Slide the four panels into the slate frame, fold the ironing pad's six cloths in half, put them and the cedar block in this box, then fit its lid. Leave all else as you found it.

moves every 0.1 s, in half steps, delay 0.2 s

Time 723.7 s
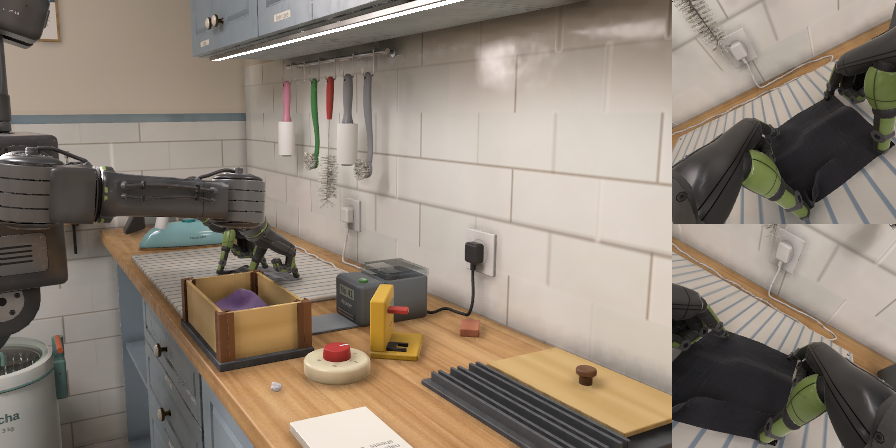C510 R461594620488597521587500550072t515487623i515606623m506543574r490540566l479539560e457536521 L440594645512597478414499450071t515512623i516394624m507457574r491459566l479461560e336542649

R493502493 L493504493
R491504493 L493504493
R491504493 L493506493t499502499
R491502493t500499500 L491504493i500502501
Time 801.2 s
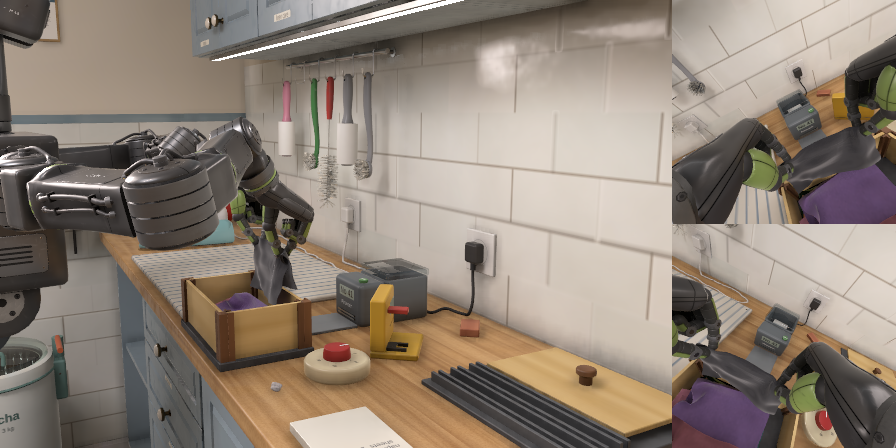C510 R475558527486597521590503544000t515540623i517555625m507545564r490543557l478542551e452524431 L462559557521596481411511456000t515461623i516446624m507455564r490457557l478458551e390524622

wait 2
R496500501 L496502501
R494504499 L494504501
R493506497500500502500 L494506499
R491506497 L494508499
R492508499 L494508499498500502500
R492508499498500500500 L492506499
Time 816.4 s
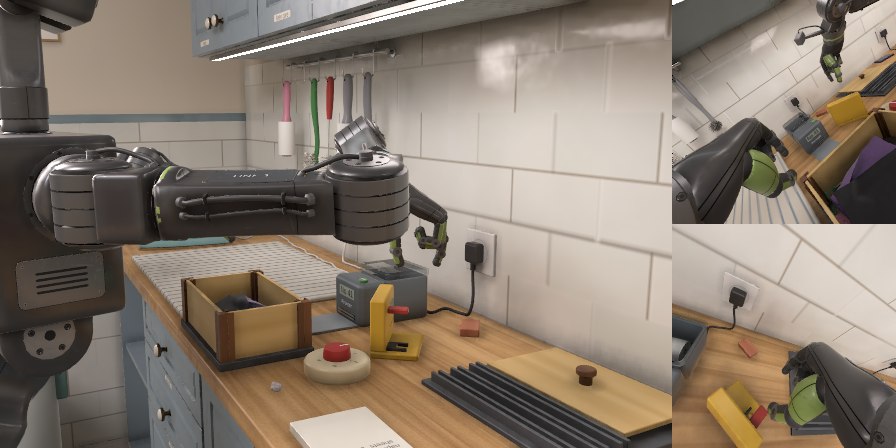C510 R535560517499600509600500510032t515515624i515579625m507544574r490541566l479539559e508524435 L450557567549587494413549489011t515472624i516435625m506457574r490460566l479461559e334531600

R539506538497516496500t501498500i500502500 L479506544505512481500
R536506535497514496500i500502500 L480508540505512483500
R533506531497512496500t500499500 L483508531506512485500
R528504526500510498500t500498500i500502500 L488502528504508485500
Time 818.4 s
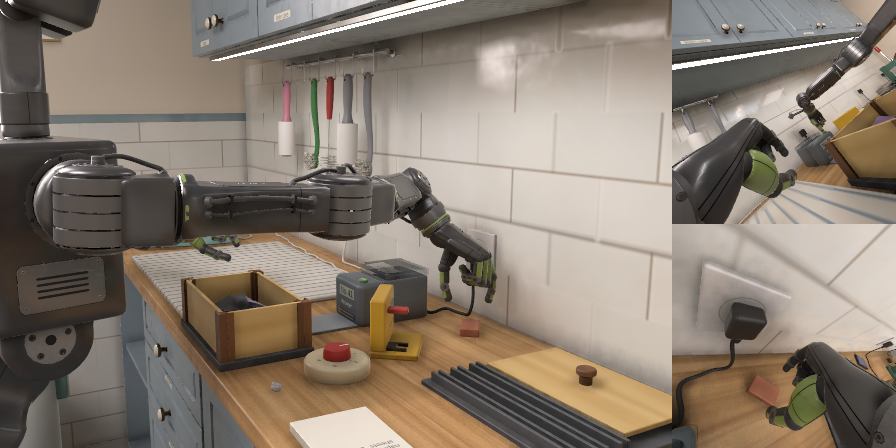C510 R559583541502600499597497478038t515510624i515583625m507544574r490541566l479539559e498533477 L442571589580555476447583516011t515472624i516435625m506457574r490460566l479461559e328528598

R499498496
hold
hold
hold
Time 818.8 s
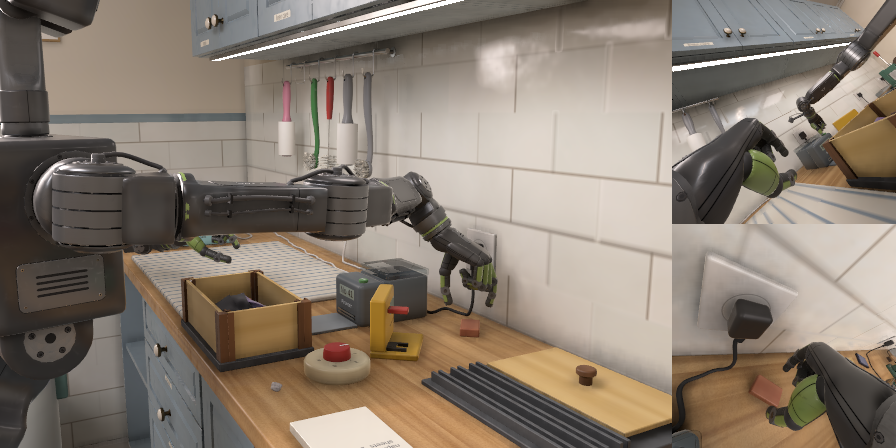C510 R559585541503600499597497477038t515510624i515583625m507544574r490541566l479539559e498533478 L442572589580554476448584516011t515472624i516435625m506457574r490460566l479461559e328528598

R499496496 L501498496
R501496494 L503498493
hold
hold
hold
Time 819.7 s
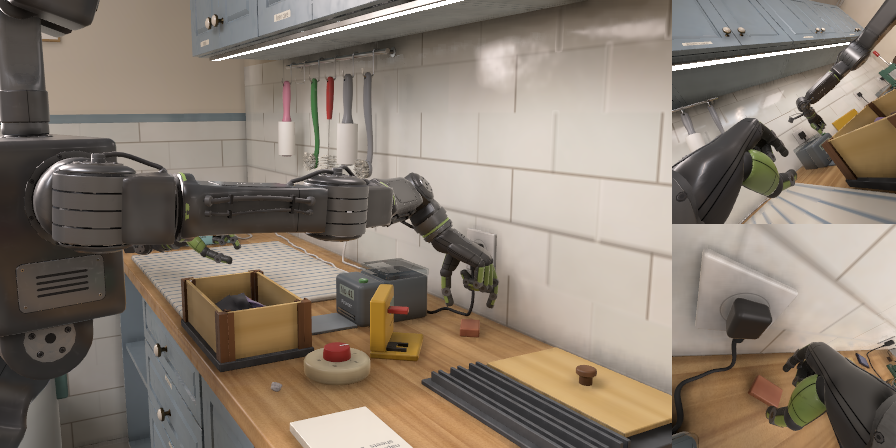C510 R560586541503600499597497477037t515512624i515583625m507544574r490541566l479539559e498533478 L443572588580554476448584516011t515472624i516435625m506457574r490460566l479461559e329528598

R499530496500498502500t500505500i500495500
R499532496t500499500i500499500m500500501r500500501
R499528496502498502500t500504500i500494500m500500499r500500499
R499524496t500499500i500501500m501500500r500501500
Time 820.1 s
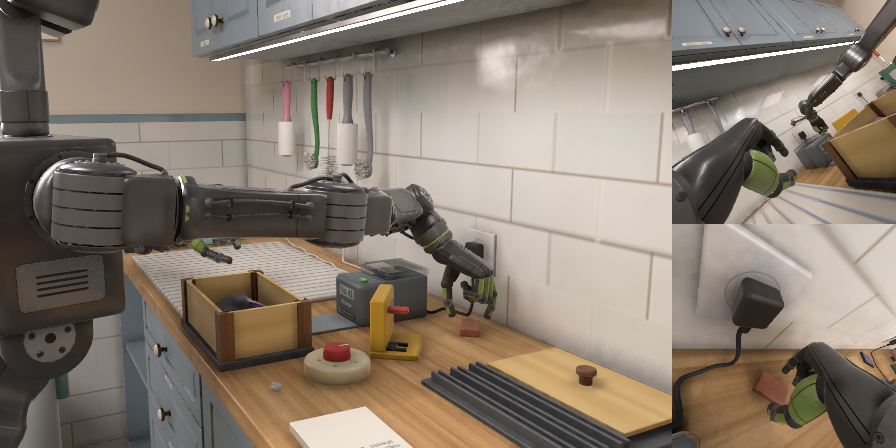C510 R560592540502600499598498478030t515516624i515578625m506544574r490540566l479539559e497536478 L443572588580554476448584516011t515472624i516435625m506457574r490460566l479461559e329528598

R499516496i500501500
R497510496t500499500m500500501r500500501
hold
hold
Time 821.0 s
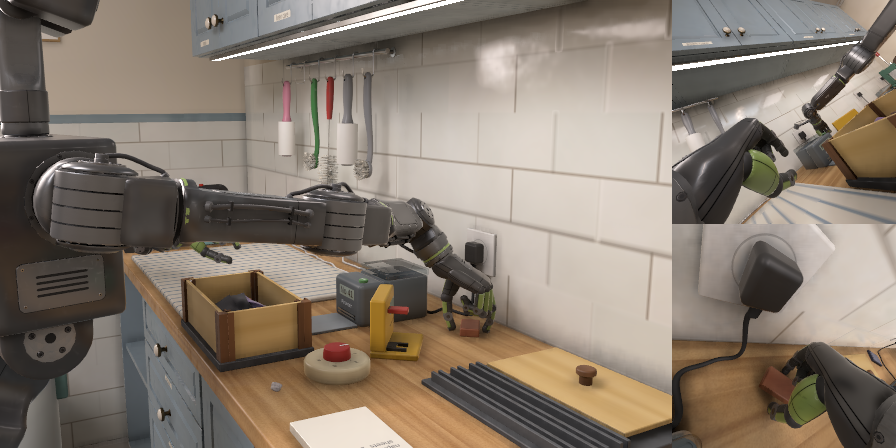C510 R560596540501600500598499479021t515521624i515572626m506544574r490540566l479539559e497538478 L443572589580554476448584516011t515472624i516435625m506457574r490460566l479461559e329528598

Rt501510497i502487496m500500497r500500497l500500498
Rt501515496i502482495
Rt501516496i502484496m500500497r500500497l501500497
Rt501518496i502484496m500500497r500500497
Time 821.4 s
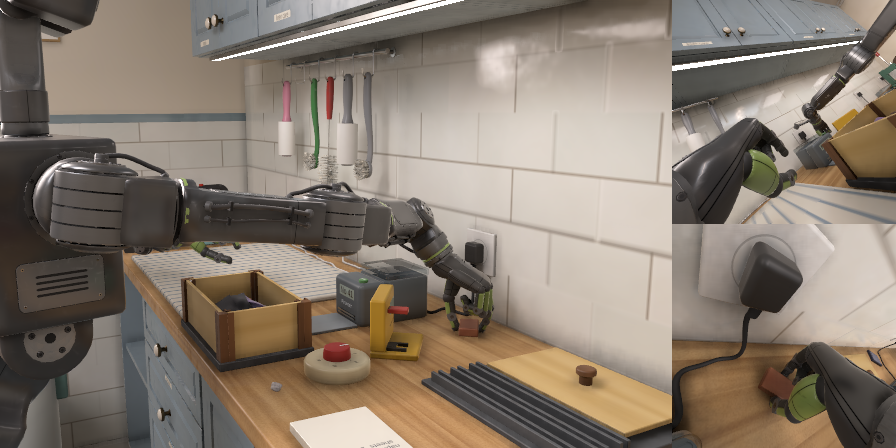C510 R560596540501600500598499479018t515523624i515568625m506544572r490540564l479539558e497538478 L443572589580554476448584516011t515472624i516435625m506457574r490460566l479461559e329528598

Rm500500497l501501498
Rm500500497r500500497l500500498
hold
R499494496m500500497r499500497l500500498
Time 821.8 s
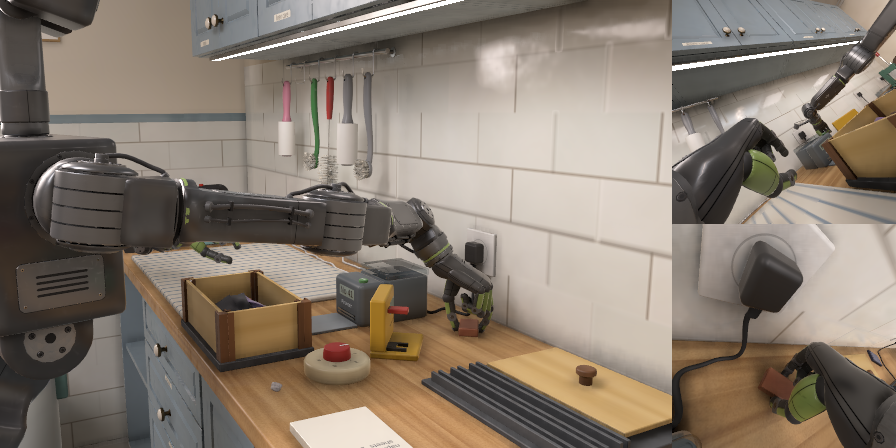C510 R560596540501600500598499479017t515524624i515568625m506544569r491540561l480540555e497538478 L443572588580554476448584516011t515472624i516435625m506457574r490460566l479461559e329528598

R499486496
R497472496m500500497r500501498l500501498
R497458496
R497444496
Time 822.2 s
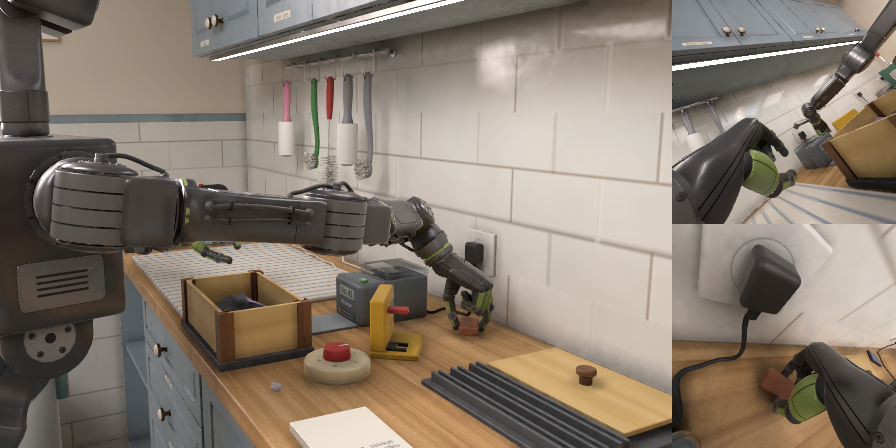C510 R560595540501600500598499479017t515524624i515569625m506544565r490540558l479540553e497537478 L443572588580554476448584516011t515472624i516435625m506457574r490460566l479461559e329528598

R495436495m500501499r499501499l500501499
R493430495
R489432494
R478436491498498502500r500502499l500501499
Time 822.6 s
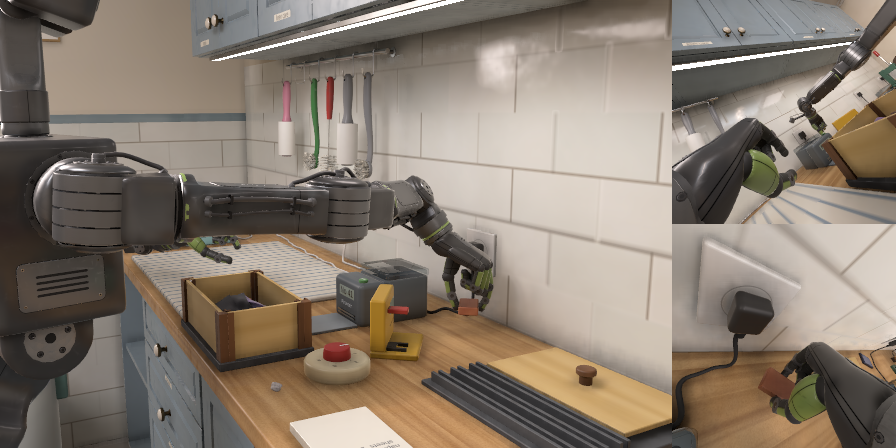C510 R559581540502600500598499479018t515524624i515569625m506545563r490541557l478541551e499530475 L443572588580554476448584516011t515472624i516435625m506457574r490460566l479461559e329528598

R466442491498494502500
R458444490500492500500
R456446491500492500500
R452452489500492502500
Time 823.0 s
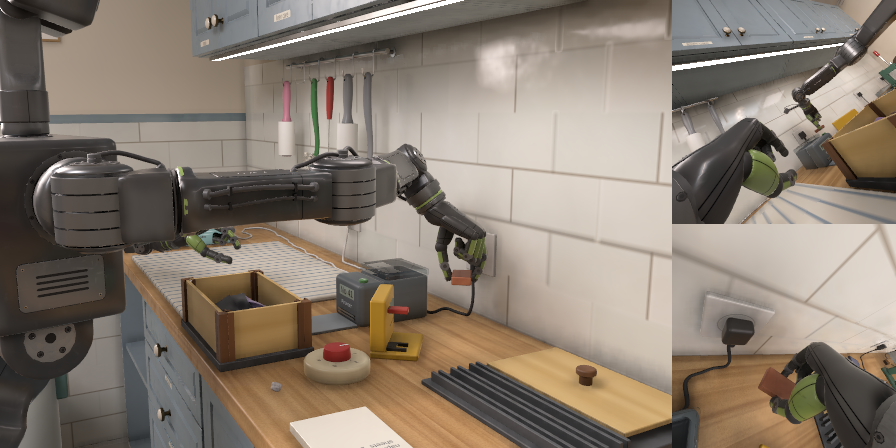C510 R553569539501600499598499481018t515524624i515569625m506545563r490543556l478542551e502524470 L443572589580554476448584516011t515472624i516435625m506457574r490460566l479461559e329528598

R448464490500492502500
R442476493500490500500
R436488492500490500500
R432496493500488502500
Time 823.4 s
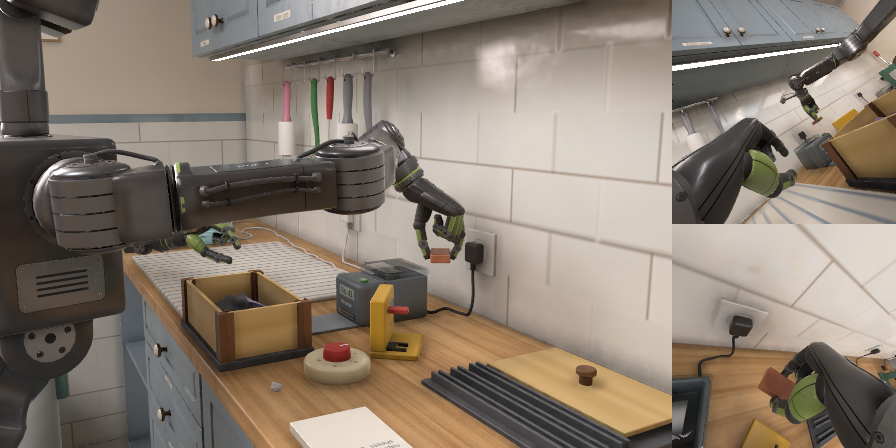C510 R542560538501600500599499488018t515524624i515569625m506545563r490543556l478542550e504520464 L443572588580554476448584516011t515472624i516435625m506457574r490460566l479461559e329528598

R432498493500488502500
R430498493500488502500
R432498493498488502500e501506496
R430498493498488500500e500500500
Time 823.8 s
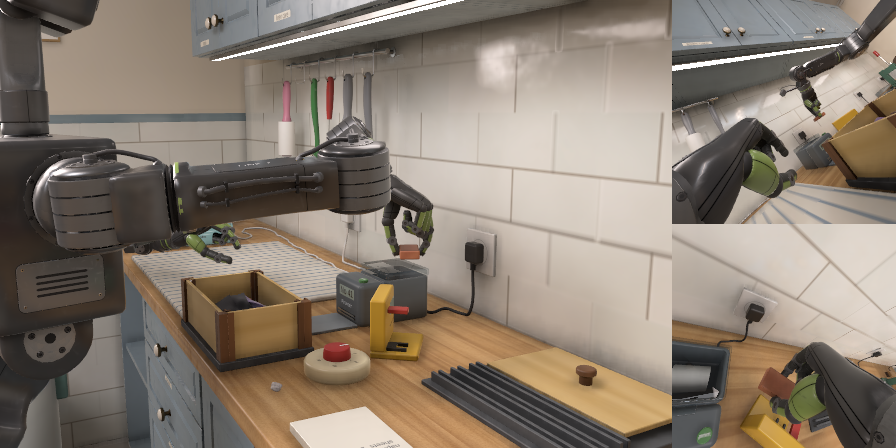C510 R527560537501600500600499496018t515524624i515569625m506545563r490543556l478542550e505520460 L443572588580554476448584516011t515472624i516435625m506457574r490460566l479461559e329528598

R432498493500488500500e499480496
R432496493500488502500e497460494 L500496498
R432498493500488502500e494454499
R430498493500488502500e493464505
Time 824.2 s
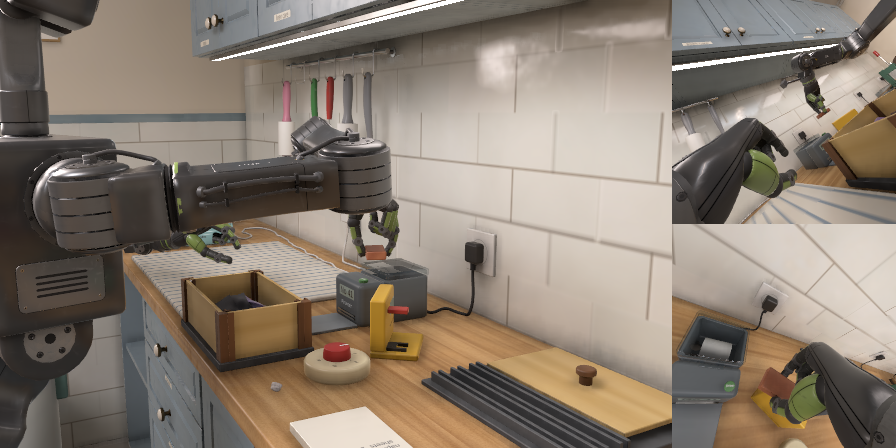C510 R512560536501600500600499506018t515524624i515569625m506545563r490543556l478542550e505516459 L443572589580554476448584516011t515472624i516435625m506457574r490460566l479461559e329528598

R430498493500488502500e493472507
R432498493498486500500e490468512
R432498493498488500500e490476516
R432496493500488502500e487474518
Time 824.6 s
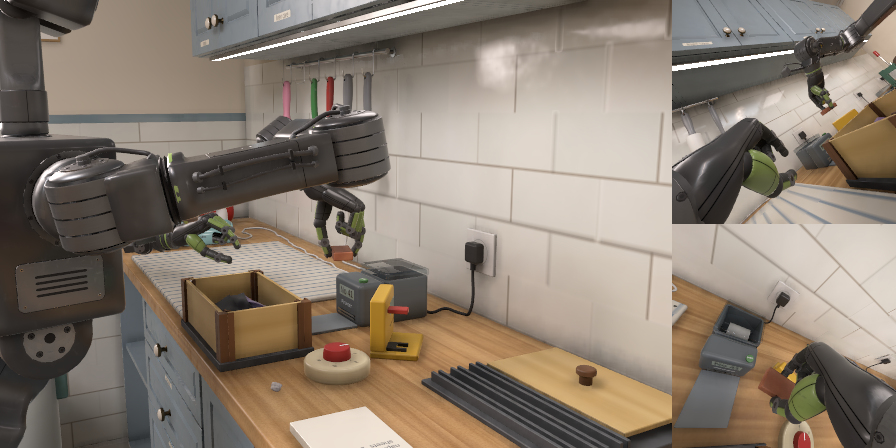C510 R495560535501600500599499517018t515524624i515569625m506545563r490543556l478542550e503509461 L443572589580554476448584516011t515472624i516435625m506457574r490460566l479461559e329528598

R432498493500488502500e484464517
R432498491500488500500
R430498491500488500500
R436508492500488500500e484488529
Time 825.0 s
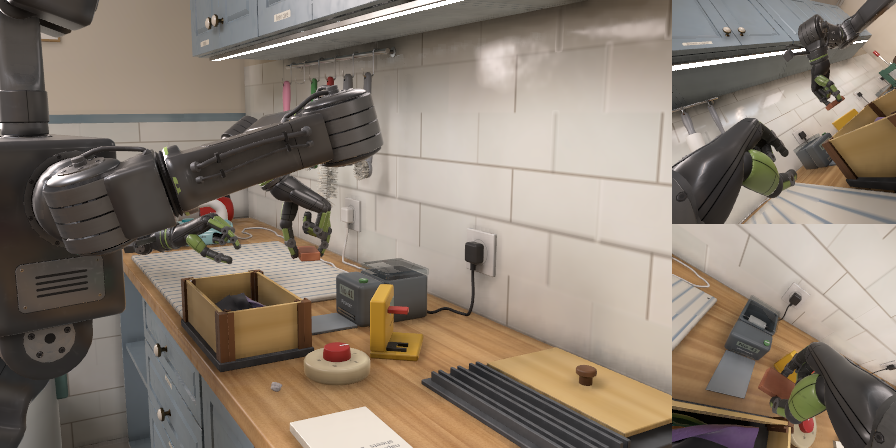C510 R482560534501600500597499524018t515524624i515569625m506545563r490543556l478542550e500502465 L443572589580554476448584516011t515472624i516435625m506457574r490460566l479461559e329528598

R442520491500490502500e480480527
R445532486500490502500e482490529
R447538486500490500500
R455546487500492500500
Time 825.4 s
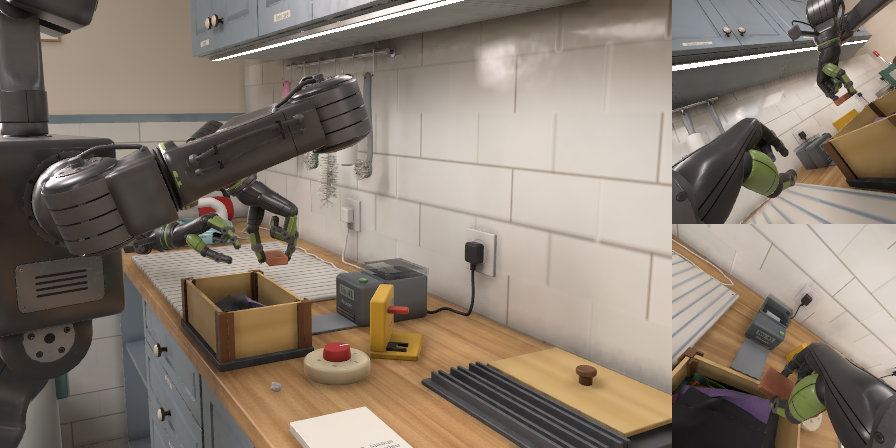C510 R467564532500600500594500533018t515524624i515569625m506545563r490543556l478542550e496500471 L443572589580554476448584516011t515472624i516435625m506457574r490460566l479461559e329528598

R470554489
R483556493500498502500
R491550495
R497540496
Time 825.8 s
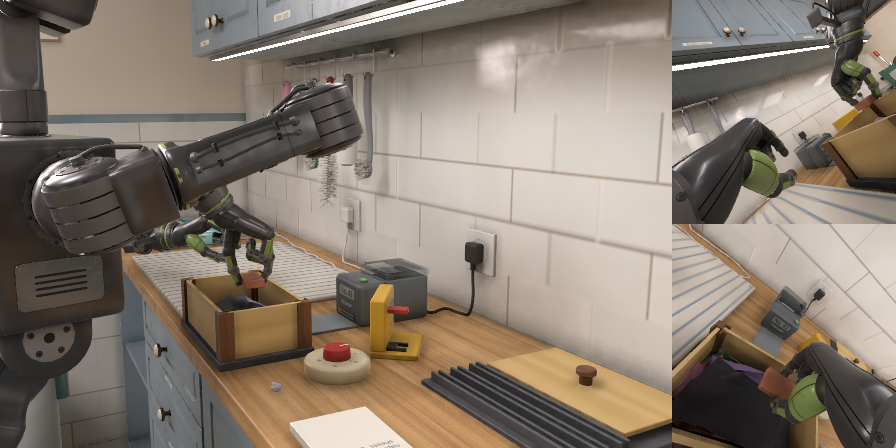C510 R460574530500600500593500536018t515524624i515569625m506545563r490543556l478542550e495505478 L443572589580554476448584516011t515472624i516435625m506457574r490460566l479461559e329528598

R499528496
R499516496
hold
hold
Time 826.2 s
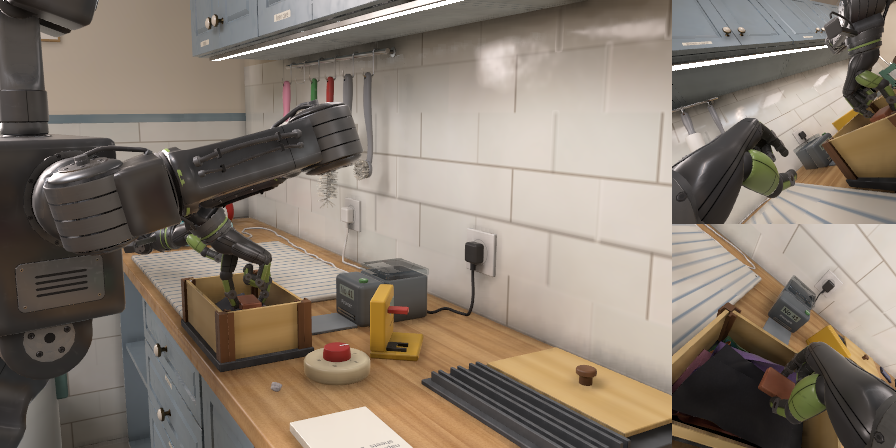C510 R459583530500600500593500537018t515524624i515569625m506545563r490543556l478542550e495510480 L443572589580554476448584516011t515472624i516435625m506457574r490460566l479461559e329528598

hold
R500500498
hold
R499502496
R499502496500500498500
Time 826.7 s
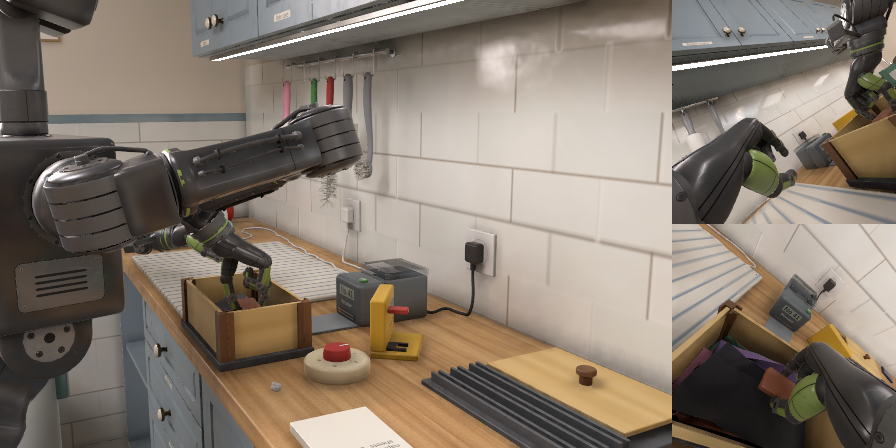C510 R459583530500600500593500537018t515524624i515569625m506545563r490543556l478542550e495510480 L443572589580554476448584516011t515472624i516435625m506457574r490460566l479461559e329528598

R500504498
R500504498
Rt502517495
hold
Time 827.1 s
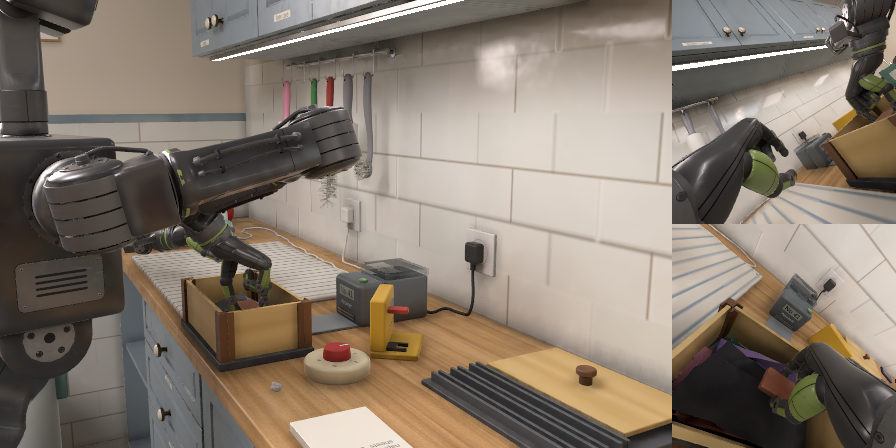C510 R459584530501600500593500537018t515524624i515569625m506545563r490543556l478542550e495511480 L443572589580554476448584516011t515472624i516435625m506457574r490460566l479461559e329528598

hold
hold
Rt501509498i501492498
Rt500500501i500499500
Rt500498500i500502500
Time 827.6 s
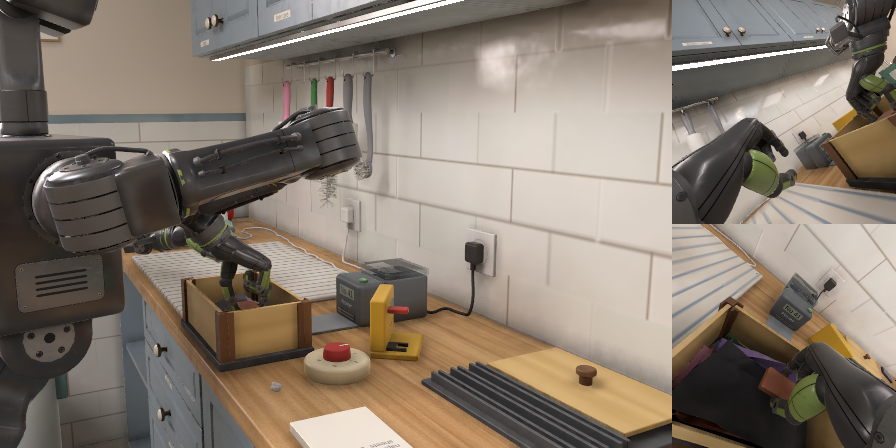C510 R459584530501600500593500537018t515524624i515569625m506545563r490543556l478542550e495511480 L443572589580554476448584516011t515472624i516435625m506457574r490460566l479461559e329528598

Rt500496500i500504500
Rt500495500i500506500m500499503r500499502l500499501
Ri500505500m500499506r500497504l501498505
Rm500500506r500499505l500499504
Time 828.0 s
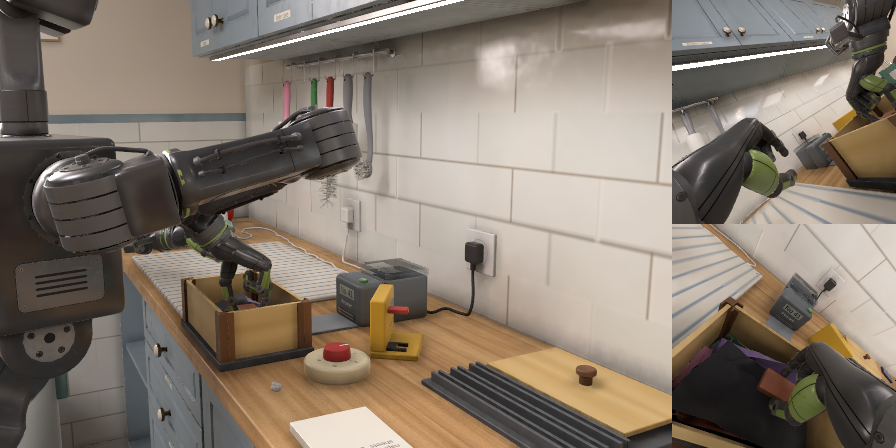C510 R459584530501600500593500537024t515520624i515573625m506544564r490543556l478542551e495511480 L443572589580554476448584516011t515472624i516435625m506457574r490460566l479461559e329528598

Rm500500506r500499503l501499505
Rm500500505r500500502l501499504
Rr500500502
Rm500500502r500500502l500500502
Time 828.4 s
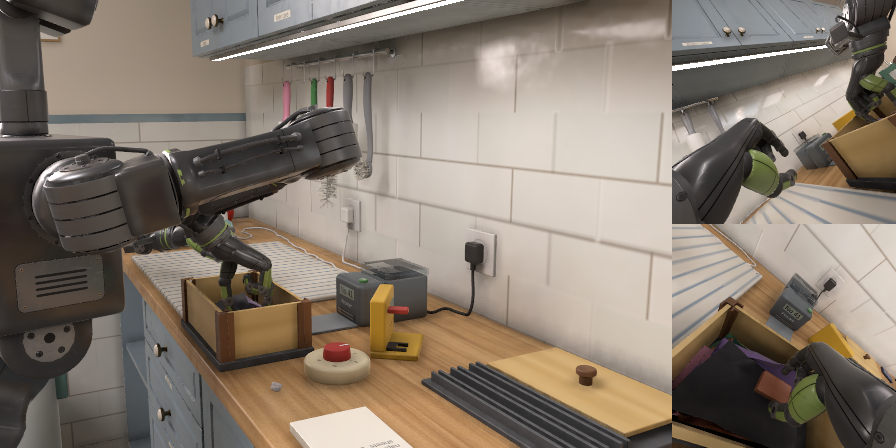C510 R459584530501600500593500537028t515517625i515576625m506544572r490541561l479540557e495511480 L443572589580554476448584516011t515472624i516435625m506457574r490460566l479461559e329528598

Rr500500502l500500502
Rr500500502
Rr500500502
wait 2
R500492498
R499482496
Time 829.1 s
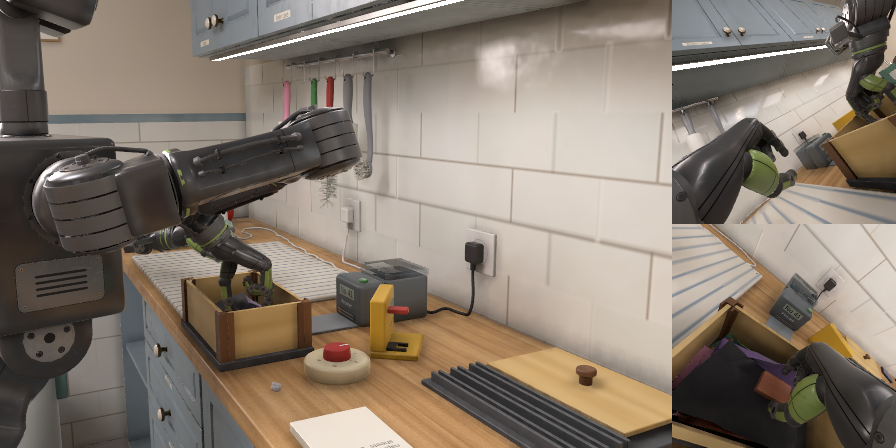C510 R459584530501600500593500537028t515517625i515576625m506544574r490541565l479539560e495511480 L443572589580554476448584516011t515472624i516435625m506457574r490460566l479461559e329528598

R499470496
R500462498
R500452498
R499446496
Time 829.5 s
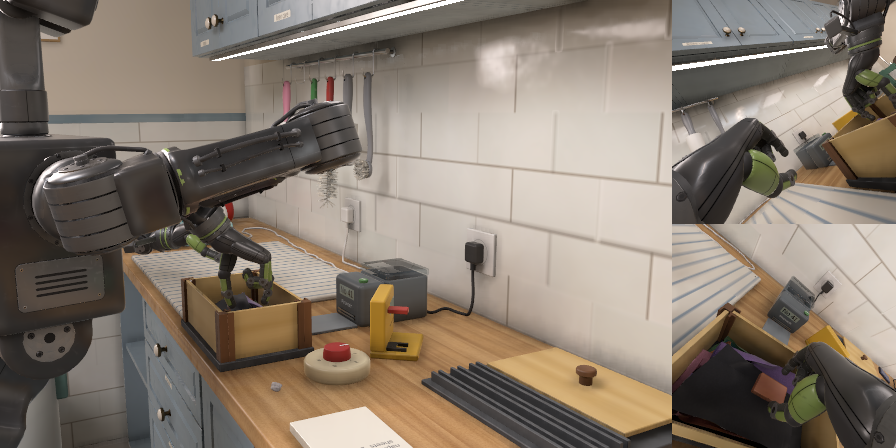C510 R459578530501600500593500537028t515517625i515576625m506544574r490541565l479539560e495507479 L443572589580554476448584516011t515472624i516435625m506457574r490460566l479461559e329528598

R499448496
R500456498
R500468498
R500478498
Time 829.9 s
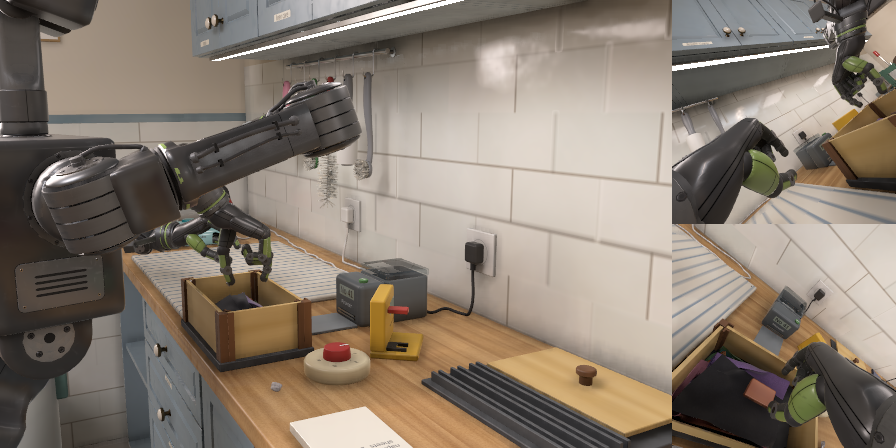C510 R459567530501600500593499537028t515517625i515576625m506544574r490541565l479539560e494501476 L443572589580554476448584516011t515472624i516435625m506457574r490460566l479461559e329528598

hold
R501496496
hold
hold
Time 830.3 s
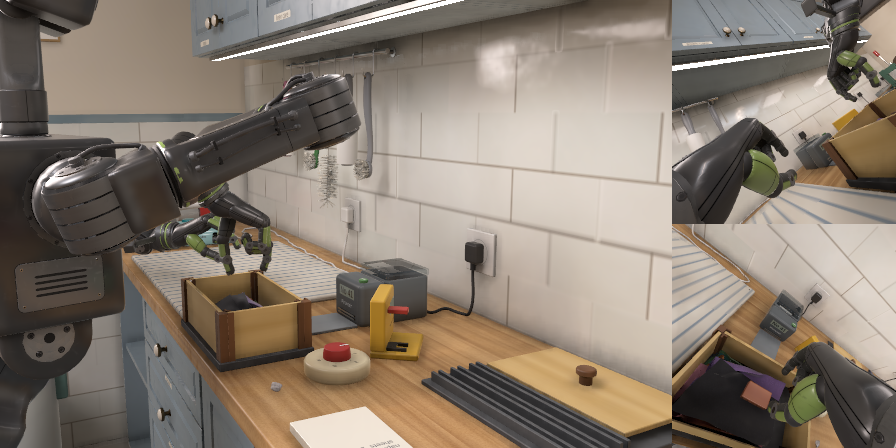C510 R459566530501600500593500537028t515517625i515576625m506544574r490541565l479539560e494500475 L443572589580554476448584516011t515472624i516435625m506457574r490460566l479461559e329528598

R509492493
R522486488500502500500
R539478480500504502500
R552472473502506502500
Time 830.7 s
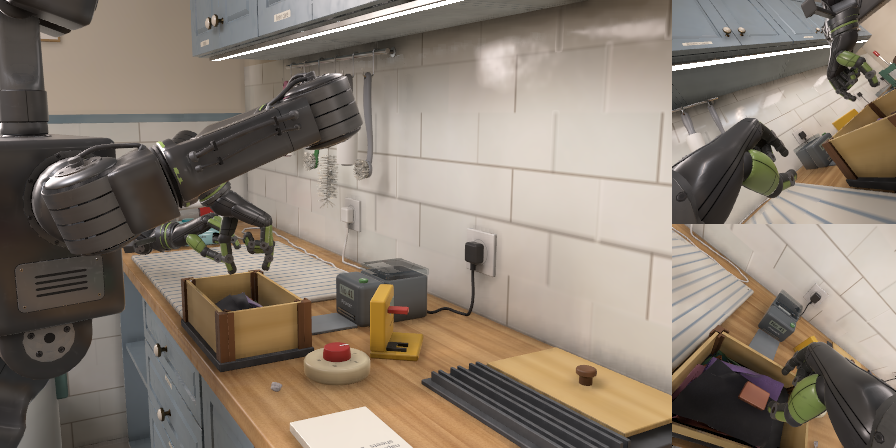C510 R462564529501600500593500536028t515517625i515576625m506544574r490541565l479539560e495499473 L443572589580554476448584516011t515472624i516435625m506457574r490460566l479461559e329528598

R568468467502508500500
R577468461500508500500t500499500i500501500
R583476459500508500500
R586488456500508500500i500501500
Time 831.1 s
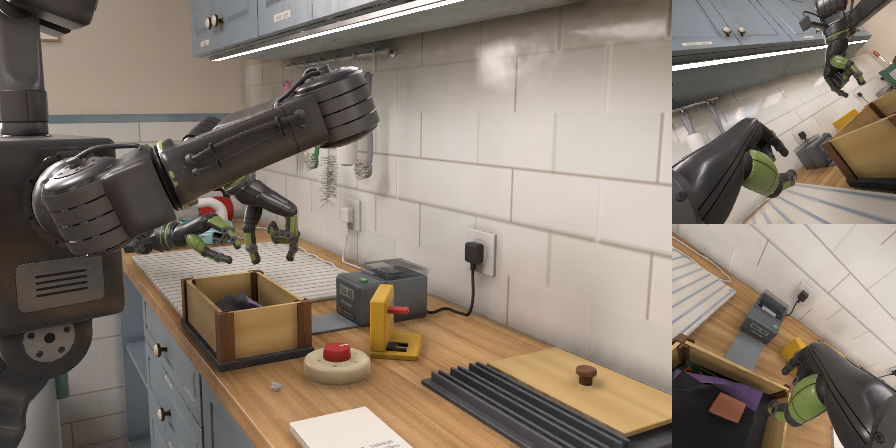C510 R478557522500600500595500531029t515517625i515577625m506544574r490541565l479539560e501498456 L443572588580554476448584516011t515472624i516435625m506457574r490460566l479461559e329528598

R588496454500508500500
R588500454500506498500t500498500i500501500e507516420
R588502454500506498500e502516425
R586502456500508500500i500502500
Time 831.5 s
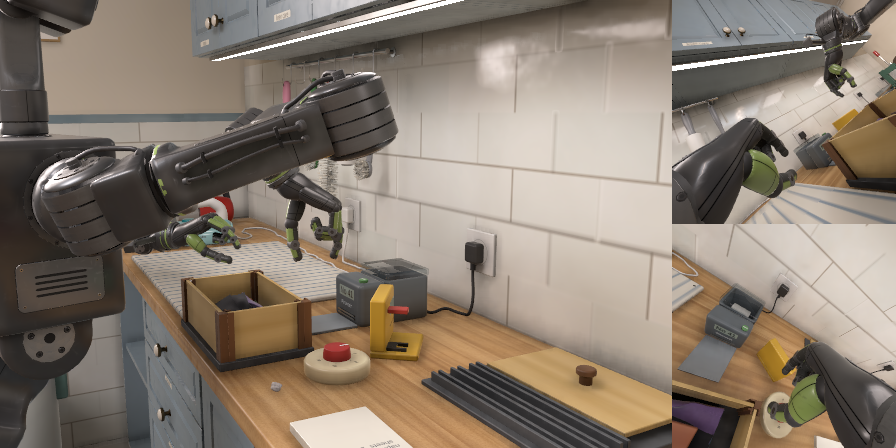C510 R495557513500600500596500526030t515516625i515578625m506544574r490541565l479539560e504502437 L443572589580554476448584516011t515472624i516435625m506457574r490460566l479461559e329528598

R586502456500508500500
R588502454500506500500t500499500i500502500
R588502454500506498500
R586502454500508498500t500498500i500501500
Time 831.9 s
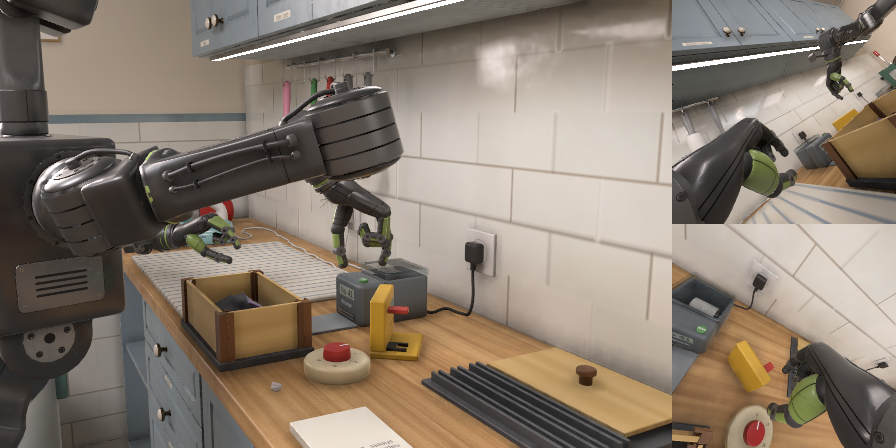C510 R514558504499600500598501521032t515515625i515580625m506544574r490541565l479539560e503507423 L443572589580554476448584516011t515472624i516435625m506457574r490460566l479461559e329528598

R586502454502508498500i500501500
R586502456502508500500t500498500i500502500
R586502456500508500500i500501500
R586502456500506498500t500498500i500501500e493504479
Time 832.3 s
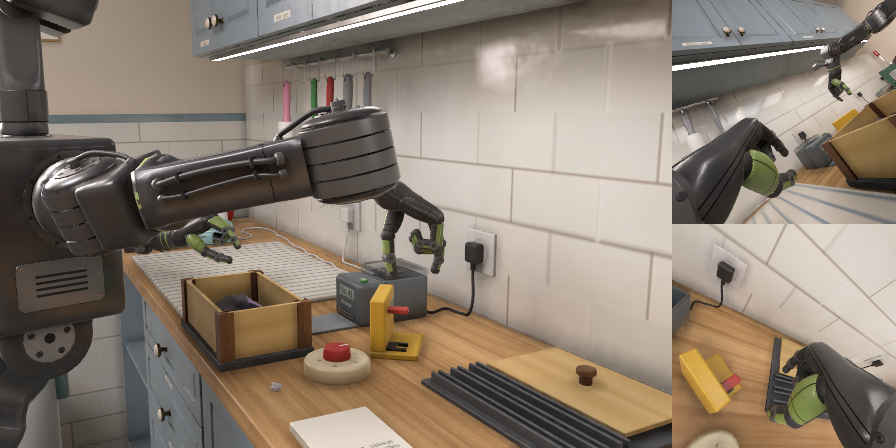C510 R534559495500600500599500516035t515513625i515581625m506544574r490541565l479539560e502511413 L443572588580554476448584516011t515472624i516435625m506457574r490460566l479461559e329528598

R586502456500506498500i500501500
R586500456502508498500i500502500
R586500456502508500500
R586500456500506500500t500498500
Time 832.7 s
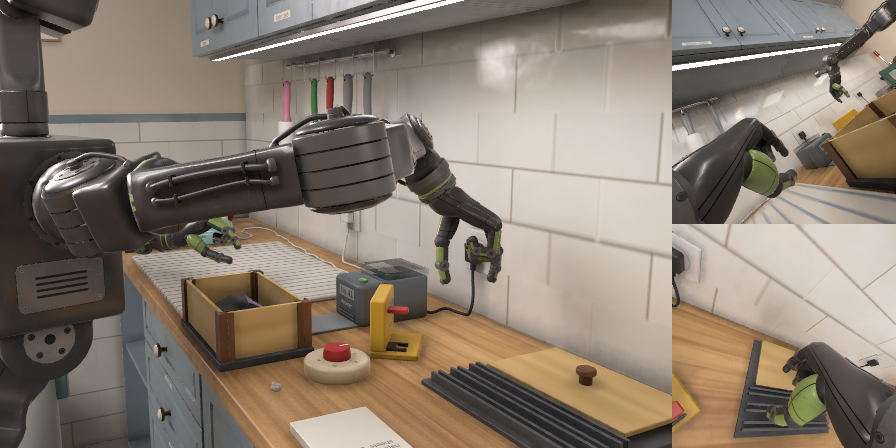C510 R553559485500600500599500510037t515511625i515582625m506544574r490541565l479539560e501513410 L443572588580554476448584516011t515472624i516435625m506457574r490460566l479461559e329528598

R584504456500506498500i500501500
R583508459500506498500
R575522462500506498500
R567538465
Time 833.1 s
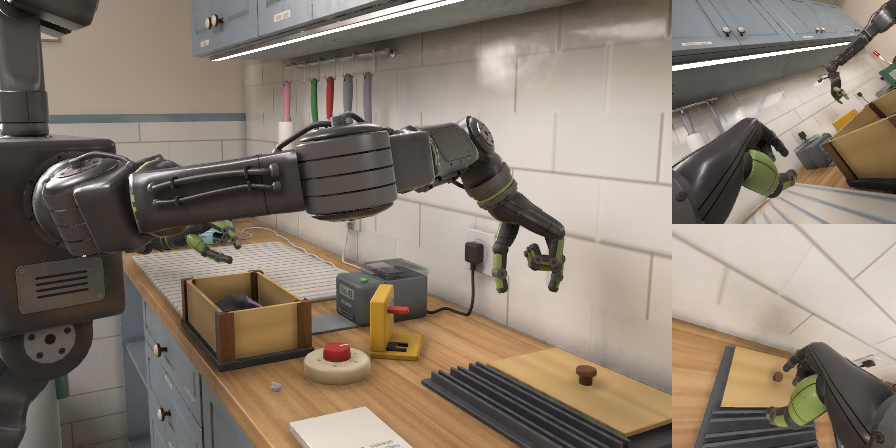C510 R574561474499600500600501505039t515509625i515584625m506544574r490541565l479539560e502515412 L443572588580554476448584516011t515472624i516435625m506457574r490460566l479461559e329528598

R554548473
R543548479
R528536485
R517524489
